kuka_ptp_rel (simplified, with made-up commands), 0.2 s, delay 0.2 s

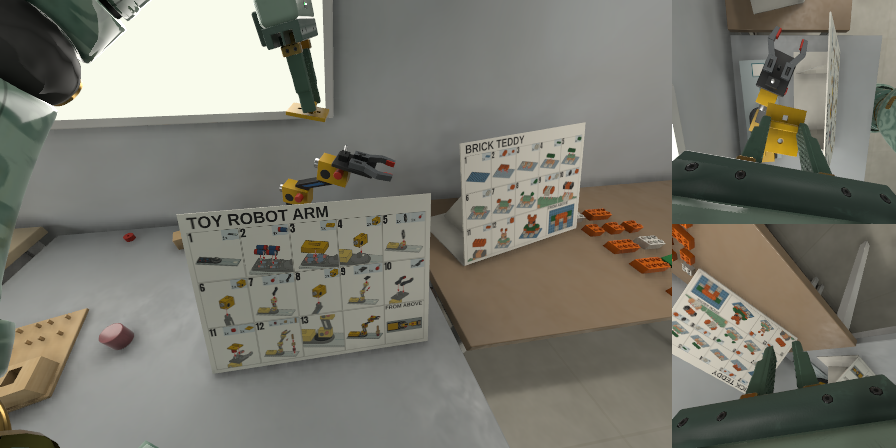R joints 122 98 -97 114 -92 67 88, 512 -422 214, 57 40 -72, -82 18 -55, 22. L joints 138 31 -90 68 -112 132 -83, 591 191 396, 5 -20 -98, -98 -21 -1, 35. Torso joints 173. Base. Head 18 42. Camera 224 26 490, 70 23 -67, 32 -95 0

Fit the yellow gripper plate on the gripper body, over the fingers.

R: PTP_REL {A1 -0.03, A2 -0.05, A3 -0.05, A4 -0.10, A5 0.06, A6 -0.05, A7 -0.07}
L: PTP_REL {A1 -0.74, A2 -1.34, A3 -0.59, A4 -0.69, A5 0.18, A6 -0.47, A7 -1.92}
L: GRIP(24.7)
